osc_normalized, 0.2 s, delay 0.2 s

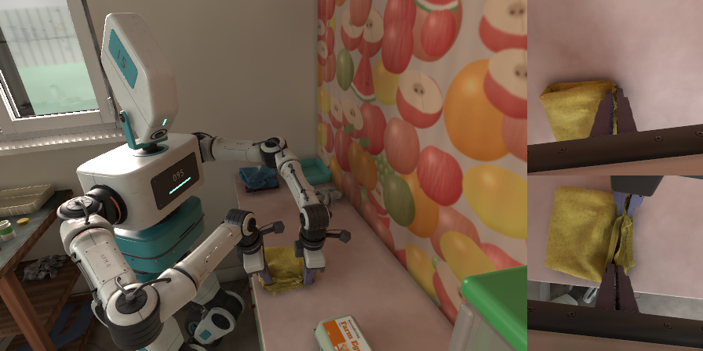R 402 -7 41, 9 31 -95, 41 -88 -25, 4. L 509 45 19, -13 17 -98, 41 -89 -21, 7. Base. Camera 694 -636 701, -37 83 -43, 93 37 -8

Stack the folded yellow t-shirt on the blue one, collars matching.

[-0.001, -0.012, 0.105, -0.016, -0.004, 0.000, 0.33, 0.000, 0.000, 0.000, 0.000, 0.000, 0.000, 0.91, 0.000, 0.000, 0.000]
